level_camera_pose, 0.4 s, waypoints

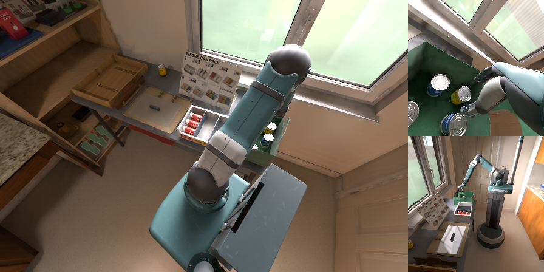R 385 762 587, -1 100 0, 67 1 74, 70, tips 15 4 125, 21 89 125, 4 90 125. Base. Head -52 58. Camera 1742, 0 85 53, 100 0 0
R596690397499600500567501574070t500500500i500500500m500500500 B500500500 E500500

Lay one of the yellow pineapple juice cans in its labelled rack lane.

R604705401500600501568499574070
